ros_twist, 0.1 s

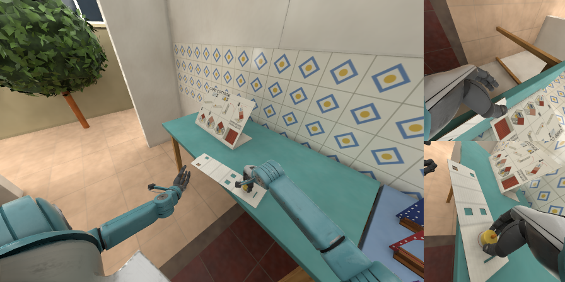R 538 110 885, 0 0 -100, 87 50 0, 30, tips 14 21 124, 21 67 126, 4 65 125. L 482 414 853, 93 26 26, -25 -7 97, 48, tips 15 -15 124, 23 -78 126, 6 -78 125. Base. Head 31 37. Camera 132 45 1409, 69 42 -60, 52 -85 0

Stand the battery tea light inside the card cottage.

right_twist: {linear: {x: 0.008, y: 0.006, z: -0.020}, angular: {x: 0.00, y: 0.00, z: 0.00}}
right_gripper: {position: 0.015}
right_thumb: {thumb_x: 0.000, thumb_y: 0.000, thumb_z: 0.000}
right_index: {index_x: 0.000, index_y: 0.000, index_z: 0.000}
right_middle: {middle_x: 0.000, middle_y: 0.000, middle_z: 0.000}
left_twist: {linear: {x: 0.000, y: 0.000, z: 0.000}, angular: {x: 0.00, y: 0.00, z: 0.00}}
left_gripper: {position: 0.048}
left_thumb: {thumb_x: 0.000, thumb_y: 0.000, thumb_z: 0.000}
left_index: {index_x: 0.000, index_y: 0.000, index_z: 0.000}
left_middle: {middle_x: 0.000, middle_y: 0.000, middle_z: 0.000}
cmd_vel: {linear: {x: 0.000, y: 0.000}, angular: {z: 0.00}}
head: {pan: 0.00, tilt: 0.00}
